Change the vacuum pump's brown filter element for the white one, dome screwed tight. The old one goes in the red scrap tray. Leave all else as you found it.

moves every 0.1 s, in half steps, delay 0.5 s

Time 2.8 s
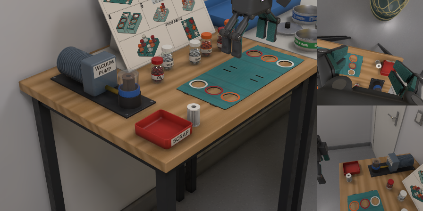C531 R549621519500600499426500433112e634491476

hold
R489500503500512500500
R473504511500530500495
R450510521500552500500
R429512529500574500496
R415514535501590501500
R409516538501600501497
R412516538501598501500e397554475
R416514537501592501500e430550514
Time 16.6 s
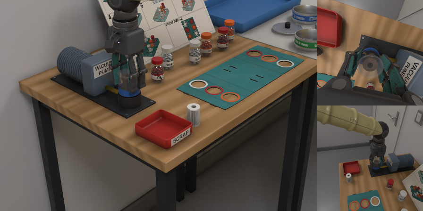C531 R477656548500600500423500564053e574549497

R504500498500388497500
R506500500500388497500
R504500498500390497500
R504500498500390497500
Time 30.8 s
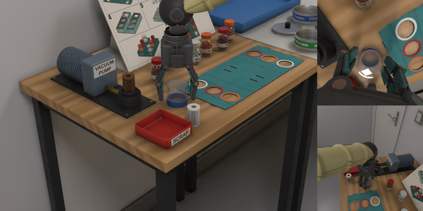C531 R508666550500600499600500499073e617560541

R501450499e514480497
R500424497e518470495
R499410499500502500497e515462490
R484414499500504500497e502464483
R472430498501508499495e484476479
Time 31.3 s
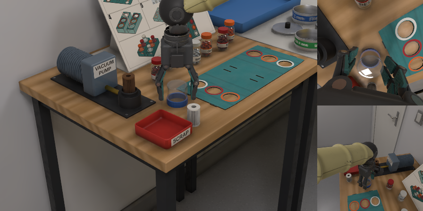C531 R508666550500600499600500499073e617560541

R449454496501516499500e458492475
R429476494500524500495
R412492492500530500500
R404500492500532500500
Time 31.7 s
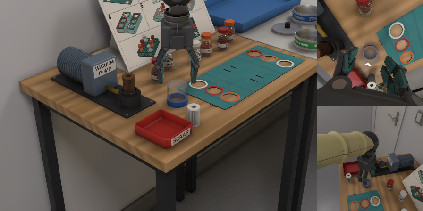C531 R508651550500600499600500499071e621553539

R413504493501528501497
R433510495501522501500
R460520499501514501500
R480530498501508501500
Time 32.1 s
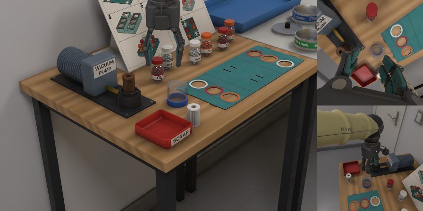C531 R495640549500600500599500484061e607552531

R492520500
hold
hold
R501500499
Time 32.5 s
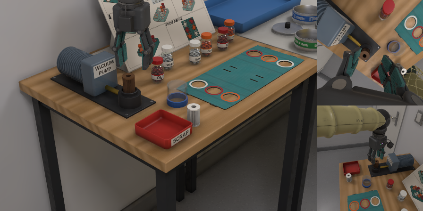C531 R479641548500600499594499466058e594558525

R500504500500500500496
R499520499e499516507
R498538496500500500490
R499546499
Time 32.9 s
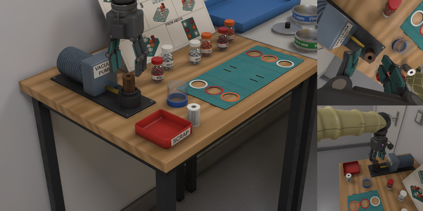C531 R477645548500600500593500463058e591561524

R500536500
R501520499
hold
R500500500
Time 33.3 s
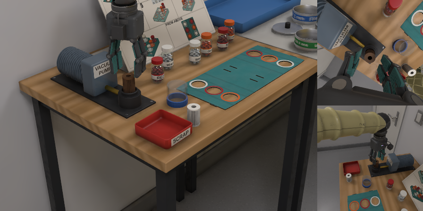C531 R476646548500600500593500463054e591562524

R500500500500500500479
hold
hold
hold
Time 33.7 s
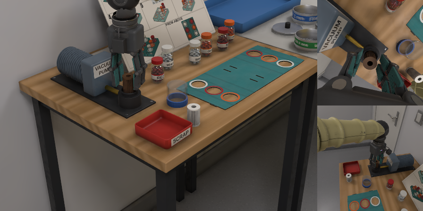C531 R476654548500600500593500463048e590565525

hold
R500498500500500500496
hold
hold
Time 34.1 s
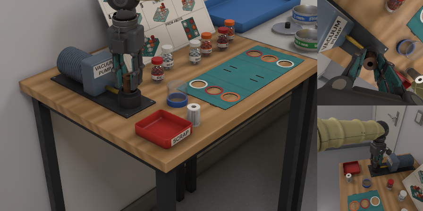C531 R476655548500600500593500463030e590565525

hold
R501482499
R501460499
R500440497
R503432494
R511434483500502500500e517464497
R522446468500506500500
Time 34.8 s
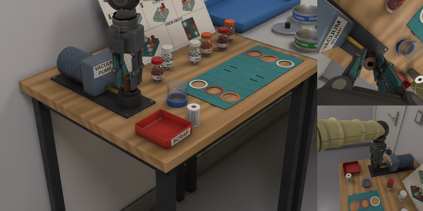C531 R476654548500600500593500463030e590565525

R531464452499508499500
R539482438499508499500
R547496423499510499500
R554498416499514499500e544446497
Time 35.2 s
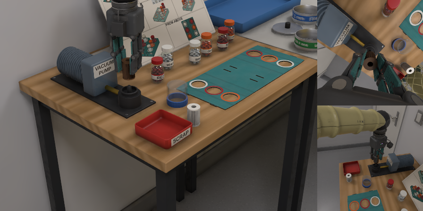C531 R477641547500600500593500463030e592559524

R554500419499514499500e539454496
R547504426499510499500e532460492
R538520439499508499500e521474492
R530538454499508499500e508488497
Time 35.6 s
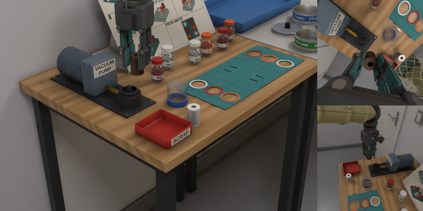C531 R484635535500600500590500457030e599548523

R519558471e497506503
R508566486e488520507
R503560494500500500500e486524509
R500544500e490518505
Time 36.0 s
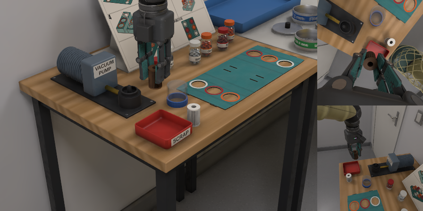C531 R495636518500600500586500449030e607537521

R500522500
hold
R500498500
hold
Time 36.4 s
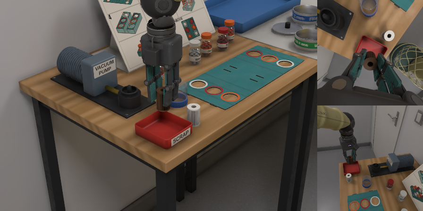C531 R499648512501600500585499447030e607538521

hold
hold
R500518497
R498538496
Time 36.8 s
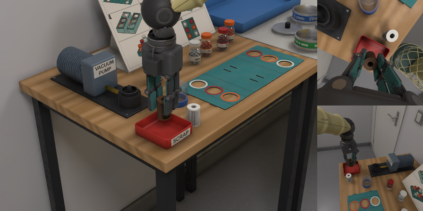C531 R499653512500600500585500447030e605540522

R497546497
R499540499
R501528499
R501518499
R500508500
R500502500500500500513
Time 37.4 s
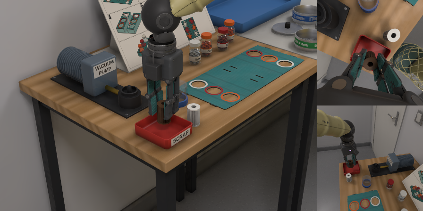C531 R499657512500600500585500447030e603542522

hold
hold
hold
hold
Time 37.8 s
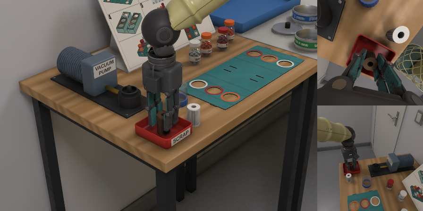C531 R499664512500600500585500447030e601545522

hold
hold
R499480499
R499458499e516482501
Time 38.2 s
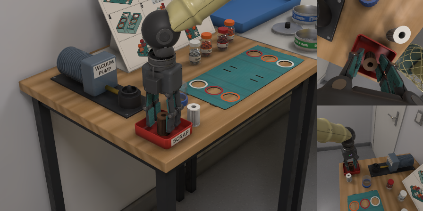C531 R499664512500600500585500447043e601545522

R500436500e523474499
R503428503500502500503e524468495
R510428507500504500500e531466496
R522436512500506500509
R538458524500510500500
R551478534500514500506
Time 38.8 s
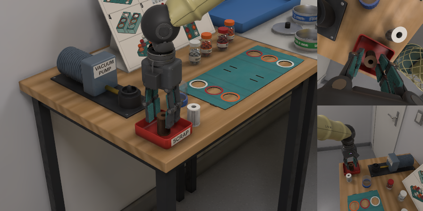C531 R498658512500600500585500447043e604542522

R557496539499516499500
R556510536499516499503e546494521
R545532528500514500500e530504520
R532548519500510500500e510512515
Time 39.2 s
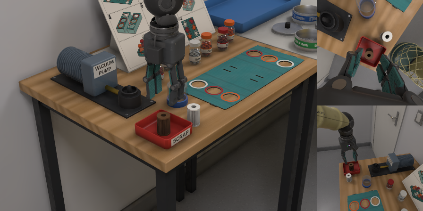C531 R501644514500600500583501444052e609536522

R516550509e496516510
R504540504e489516506
R501522501e492510503
Re496502502
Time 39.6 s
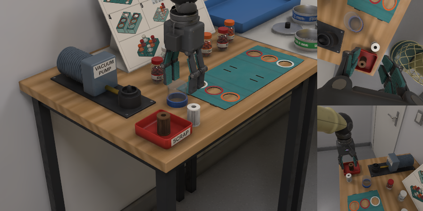C531 R513642521499600500576500435062e620532525

hold
hold
R500514494
R501528490500500500491
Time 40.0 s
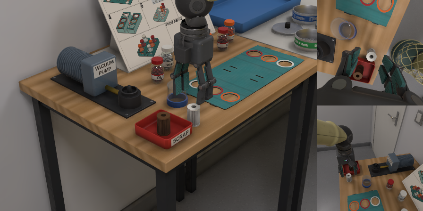C531 R517653524499600500573500432062e621535528

R501538490
R500542494501500499487
R500538497
R500528500500500500500e493518507
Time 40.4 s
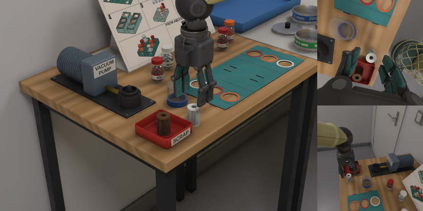C531 R517653524499600500573500432062e621535528

R501514499
hold
R500498500
R500498500500500500479
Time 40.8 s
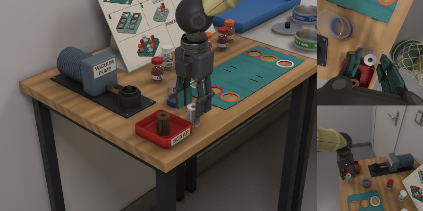C531 R517661523500600500573500432047e617537528

hold
hold
hold
hold
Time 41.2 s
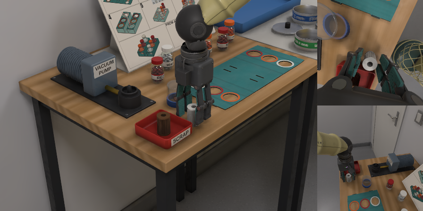C531 R517665523500600500573500432048e616540529

hold
R500478500
R499450499
R499422499
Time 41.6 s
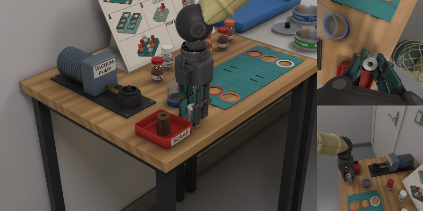C531 R517665523500600500573500432030e616540529

R500408500e534464490
R496408502e529470492
R488422507500496500500
R467442518500492500500
R449462529499488499500
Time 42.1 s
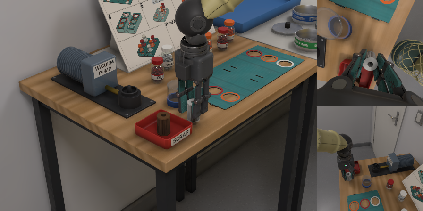C531 R517660523500600500573500432030e618537528

R431484542500482500500
R417498548500478500500e439552506
R408500554501476501500e428562504
R404502556501476501500e422566496
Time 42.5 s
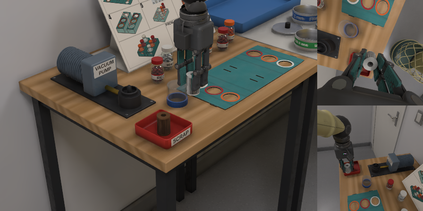C531 R516641523499600500574501433030e624530526

R411504551501478501500e423566491
R422510545503480503500e430562490
R439528536503484503500
R454546526501488501500
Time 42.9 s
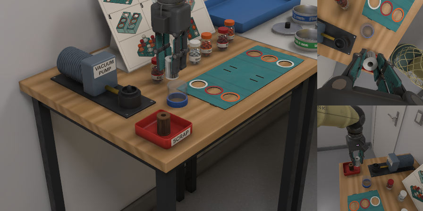C531 R502635532500600499582499443030e614537526

R472550515
R489544506503498500500
R499524501
hold
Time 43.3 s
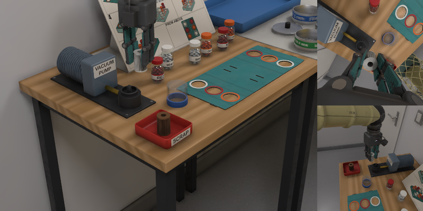C531 R481636545500600499591499459030e595555524

R499502499
hold
hold
hold
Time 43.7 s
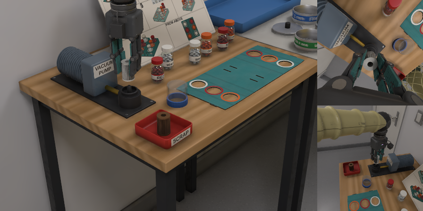C531 R476645548500600499593499463030e591561524

R501506499
R501514501
R501518501
R500518500
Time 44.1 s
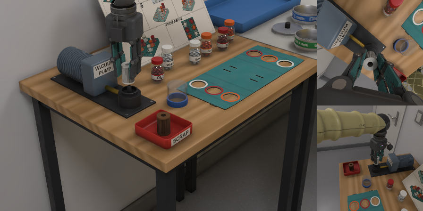C531 R476647548500600500593500463030e590562524

R499520499
R499522499
R500520500
R501516499
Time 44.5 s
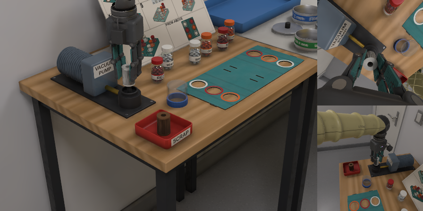C531 R476649548500600500593500463030e590562524

R501508499
hold
hold
hold
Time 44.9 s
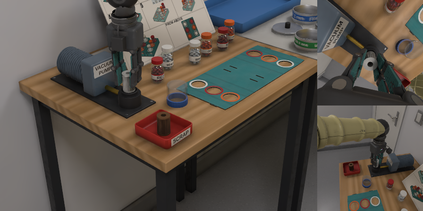C531 R476654548501600500593499463030e589564524

hold
R500502500
Re503508506
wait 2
R500502500500500500518
hold
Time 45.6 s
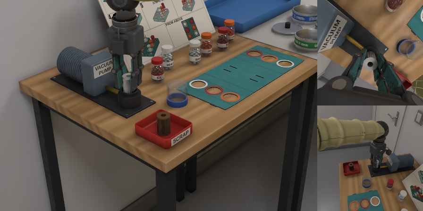C531 R476655548500600500593500463030e589565524

hold
hold
hold
hold
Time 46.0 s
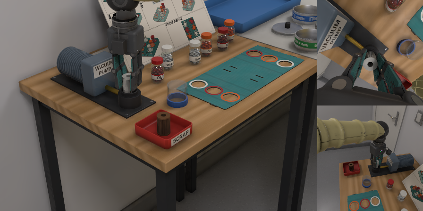C531 R476655548500600500593500463030e590566525

hold
R500478500
R503456500
R506442500500498500500
R513444501500494500507
R530458503500490500500
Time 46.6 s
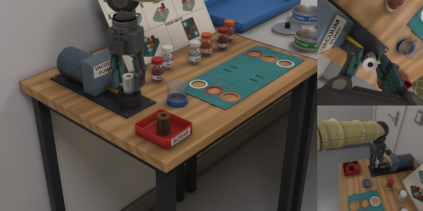C531 R476655548500600500593500463048e590566525

R551476504500484500517
R571488506500478500500e572470537
R585496506499472499509
R587502507499472499500
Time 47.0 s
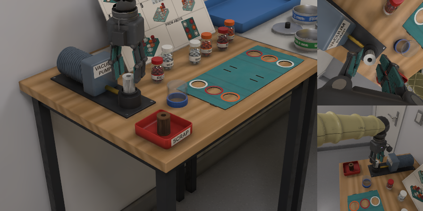C531 R477648548500600500593500463048e591562524

R579506506499474499505
R565522503499478499500
R550542503499482499500
R528548502499490499500
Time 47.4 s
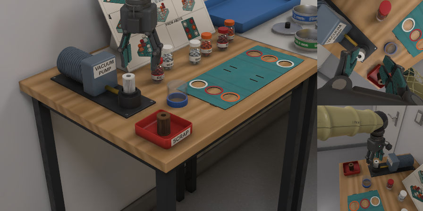C531 R487641549500600501597500475066e602554529

R511540502e506520514
R503522497
R500508497500500500500
hold
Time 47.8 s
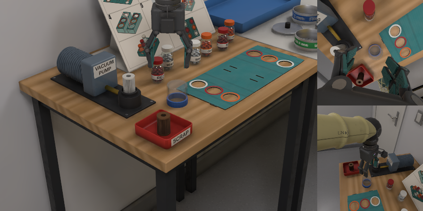C531 R504643550499600500600501494079e618550536

R500498500
hold
hold
R499516499
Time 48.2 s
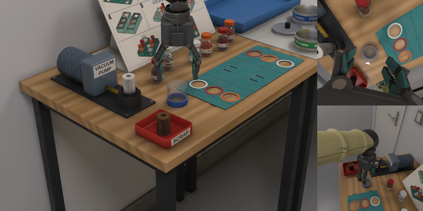C531 R509652550500600500600500499079e621553539

R499536499500500500494
R499548499
R499550499500500500492
R500546497
R500534500e495520506
